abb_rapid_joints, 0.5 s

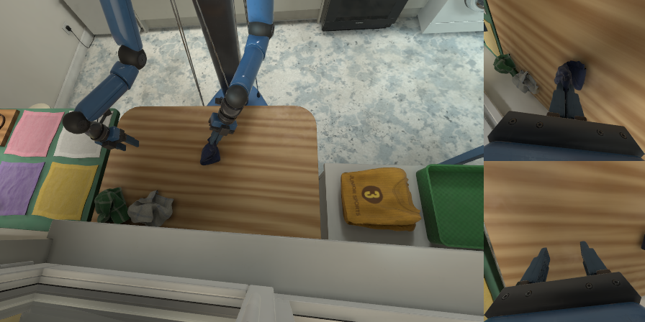R joints 21 17 85 11 -108 -30, 498 -331 230, -4 21 -98, -21 96 21, 60. L joints -12 -7 107 26 -69 22, 470 40 236, 39 -50 -77, -10 81 -57, 7. Torso joints 717. Base. Camera 812 276 1028, -31 -14 -94, -8 99 -12
T_ROB_R: MoveAbsJ [20.6,16.6,84.7,10.8,-107.6,-30.1], vmax, fine, tool0;
T_ROB_R: g_MoveTo 60.1;
T_ROB_L: MoveAbsJ [-12.1,-7.4,106.6,25.5,-69.0,22.3], vmax, fine, tool0;
T_ROB_L: g_MoveTo 7.2;
Set_torso [717.5];
Set_base [0.0,0.0,0.0];

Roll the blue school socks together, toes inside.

T_ROB_L: MoveAbsJ [-4.6,-8.9,101.5,38.3,-65.4,13.3], vmax, fine, tool0;
T_ROB_L: g_MoveTo 7.0;
Set_base [0.1,0.2,0.0];
